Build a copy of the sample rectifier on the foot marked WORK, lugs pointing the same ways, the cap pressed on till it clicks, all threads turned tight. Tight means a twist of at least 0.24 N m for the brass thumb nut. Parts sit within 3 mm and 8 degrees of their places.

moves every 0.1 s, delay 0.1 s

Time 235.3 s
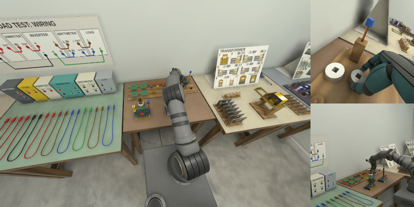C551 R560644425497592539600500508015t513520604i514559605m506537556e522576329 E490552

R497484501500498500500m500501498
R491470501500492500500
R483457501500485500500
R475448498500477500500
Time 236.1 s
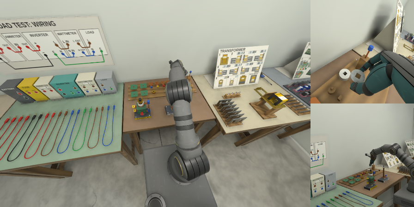C551 R548620423483592536590500543015t513520604i514558605m506538553e525557316 E490552

R473457472500464500500
R475462466500464501500
R478466461500464501500
R481470456500464500500
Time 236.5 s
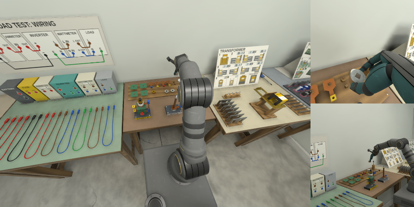C551 R539607414471592526566500575015t513520604i514558605m506538553e534546302 E490552

R484474450500464500500
R487479444500464500500
R490483439499464501500
R494488436499465501500
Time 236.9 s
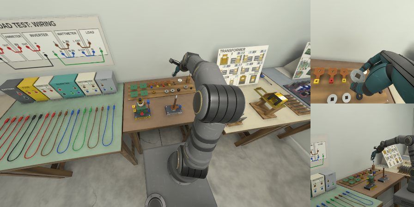C551 R533599396464592513531499595015t513520604i514558605m506538553e538541286 E490552

R497494434499466501500
R501500434500467501500
R504506435500468501500
R505511444499472501500
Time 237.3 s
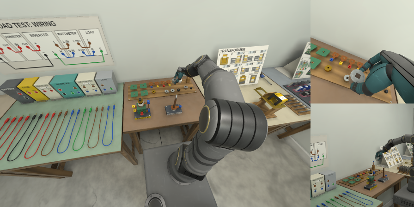C551 R532597374462593498494499600015t513520604i514558605m506538553e536539274 E490552

R505516458499476501500
R504515475499483501500
R503510488499490501500
hold
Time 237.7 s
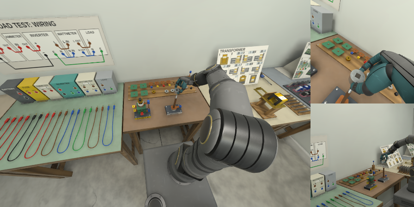C551 R534601361463592489468499595015t513520604i514558605m506538553e536539272 E490552

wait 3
R500500501
hold
R500501502
hold
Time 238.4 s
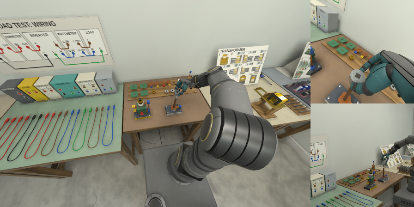C551 R534602360463592487466500594015t513520604i514558605m506538553e536539272 E490552

hold
hold
hold
R501501500500504500500
R501502500500509500500t502510498i500490497m500500499
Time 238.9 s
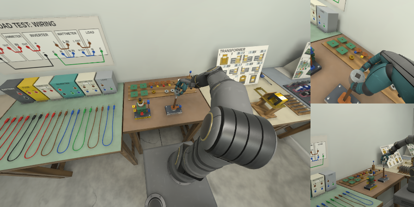C551 R534602360463592487467500594015t513520604i514558605m506538553e536539272 E490552

R502502500500513500500
R502503500500513500500
R502507500500509500500
R501512500
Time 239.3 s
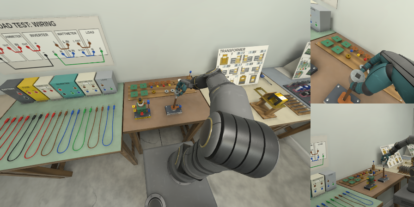C551 R534603360462592492479500598015t514520604i512558605m506538552e534539268 E490552

R501516500
R501518500499501500500
R501518501
R500519501
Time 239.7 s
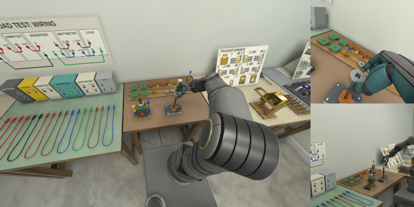C551 R535608360462592493482500598015t514520605i512558605m506538552e535539270 E490552

R500519501500500500500t499510498i502490498
R500520501
R500523500
R500528501
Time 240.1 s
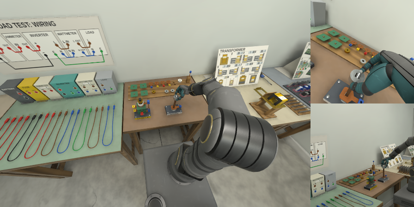C551 R535615360461592493482500598015t513520604i513558605m506538552e536539273 E490552

R500533500
R500537501
R500539500
R501537500
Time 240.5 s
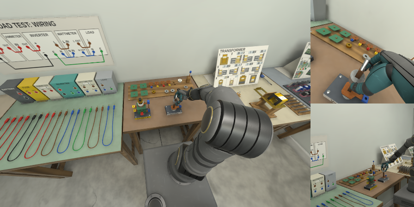C551 R534625360461592493482500598015t513519604i513558605m506538552e538539279 E490552

R501531500
R501523500
R500514500
hold
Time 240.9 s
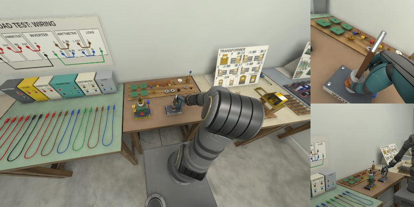C551 R535635360461592493482500598015t513519605i513558605m506538552e540540285 E490552

hold
hold
hold
hold
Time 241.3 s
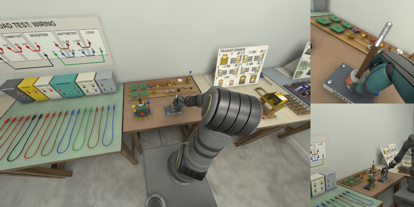C551 R534636360462592493482500598017t513519605i513559606m506538552e540540285 E490552

Rt501507499i501493499
Rt500502500i500498500
Rt500499500i500501500
Rt500498500i500501500
Rt500498500i500502500
Rt500497500i500502500
Rt500494500i500507500m500499502
Ri500506500m500499506
Rm500499507
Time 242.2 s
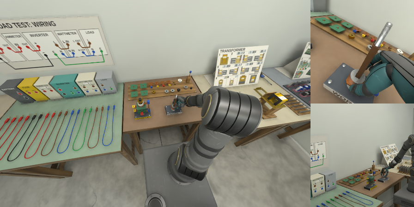C551 R534637360462592493482500598025t513513605i513565606m506537554e540540285 E490552

Rm500500507
hold
Rm500500503
hold
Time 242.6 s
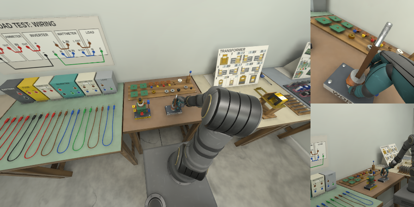C551 R534636360462592493482500598027t513512605i513567605m506536562e540540285 E490552

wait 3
R502497501
R505490502
R508482502
R509478502
R508479502
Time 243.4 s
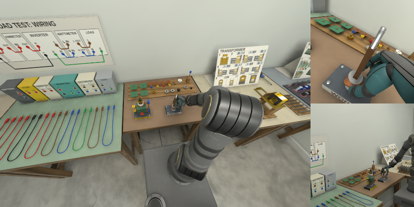C551 R536633360461592493482500598027t513512605i513567605m506536562e540540283 E490552

R506487502
hold
R501498501
hold
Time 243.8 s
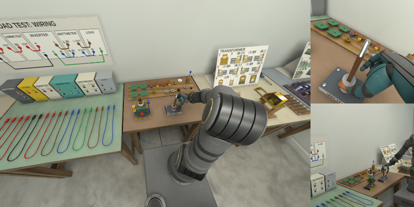C551 R538629361462592493482500598027t513512605i513567605m506536562e539540281 E490552

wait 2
Rt500499500i500502500
Rt500493501i500508501
Rt500485500i500516500
Rt500481499i500517499
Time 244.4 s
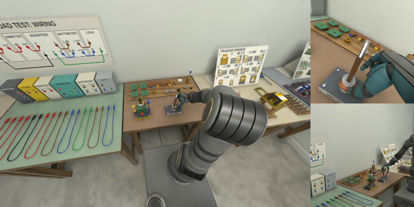C551 R538629361462592493482500598037t513505605i513575606m506536562e539540281 E490552

Rt500484498i500514498
Ri500508498
hold
hold
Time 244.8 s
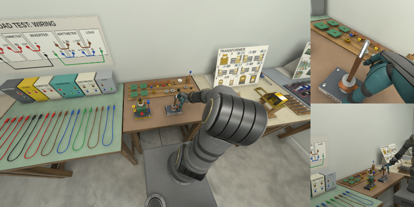C551 R538629361462592493482500598059t513490603i513589604m506536562e539540281 E490552

R502499513t500501500i500499500
R503499526t500506501i500493501
R500500543t500509500i500489497
R493501552500501500500t500508498i500492497
R476503550t500506495i500494494
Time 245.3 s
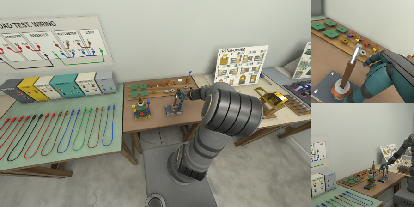C551 R538629370462592493482500598048t513497604i513579604m506536562e542542290 E490552

R459505541501502500500t500504494i500497495
R446506531t500504495
R439507523t500506500i500494499
R437507519t499501499i500500499
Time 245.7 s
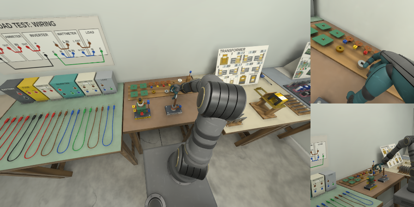C551 R525630383462592493483500599039t513503598i513575598m506536562e540544297 E490552

R436508517500501500500t500500499i500501500
R436507518
R436508518
R438508519
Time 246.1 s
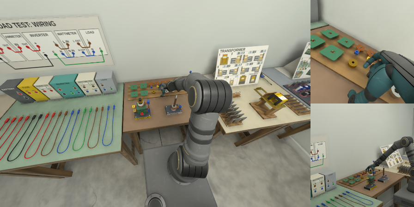C551 R504633389462592493484500599038t513504597i513575598m506536562e534547303 E490552

R442508519
R451507517
R462506513
R477504508
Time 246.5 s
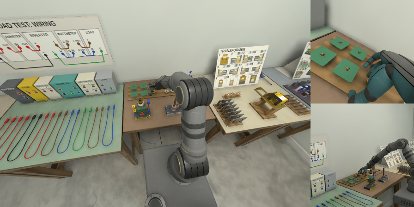C551 R486636394462592493484501599039t513504597i513575598m506536562e527551309 E490552

hold
hold
hold
hold
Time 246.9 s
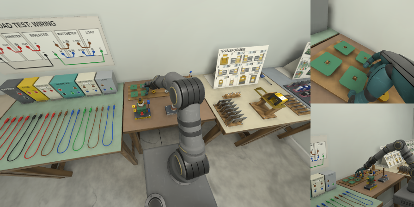C551 R481637396462592494484500599039t513504597i513575598m506536562e526552310 E490552

R501500500500501500500
R500500501
R496505504
R492511507
R492519507
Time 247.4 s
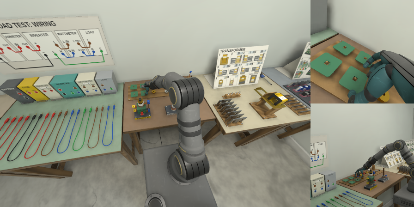C551 R480638397462592494485500599039t513504597i513575598m506536562e525553311 E490552

R495521505
R498517503
R500509501
hold
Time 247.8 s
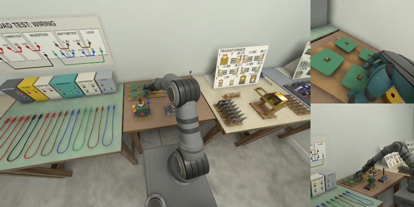C551 R479644398462592494485500599039t513504597i513575598m506536562e525556315 E490552

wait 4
R501499499
hold
hold
hold
